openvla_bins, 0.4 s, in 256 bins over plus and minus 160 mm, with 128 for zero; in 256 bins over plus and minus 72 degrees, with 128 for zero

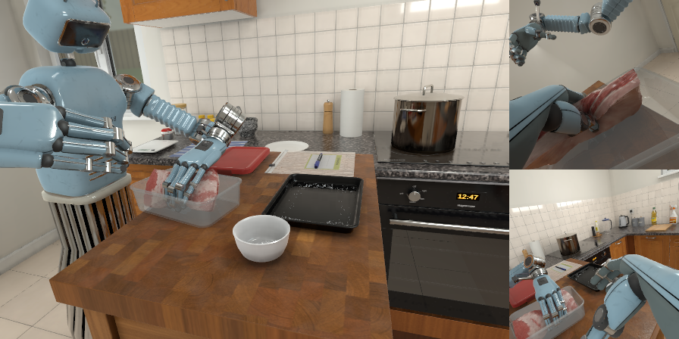R -267 -25 456, -15 37 92, 97 -14 21, 108, tips 16 23 126, 25 155 127, 7 155 127, -11 156 122, -28 156 103. L -172 67 772, -9 95 30, 47 -23 85, 10, tips 22 -104 114, 28 -132 133, 6 -129 137, -12 -132 123, -28 -154 105. Camera 339, -6 -94 -33

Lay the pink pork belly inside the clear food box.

128 128 128 128 128 128 255 128 128 128 128 128 128 128 128 128 128 128 128 128 128 128 128 131 129 130 128 128 0 128 128 128 128 128 128 128 133 128 128 128 128 127 125 124
